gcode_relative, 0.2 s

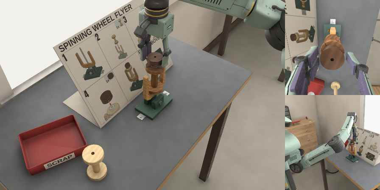R 767 -82 219, 0 -1 -100, -100 6 0, 58. Base. Camera 409 510 763, 40 -58 -72, -83 -56 -1

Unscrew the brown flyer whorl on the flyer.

G91 G1 X0.0 Y0.0 Z0.0 A0.0 B0.0 C-0.3 S41.0
